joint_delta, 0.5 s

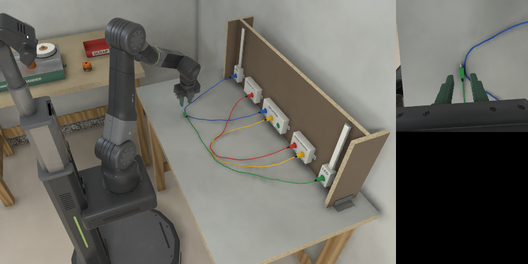R joints -35 26 96 15 52 -67, 432 240 904, -1 24 -97, 100 7 0, 30. Torso joints 378. Base. Camera 9 -954 1902, 28 68 -68, 93 -38 0

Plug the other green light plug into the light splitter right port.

R504547528525427464490 B500500500
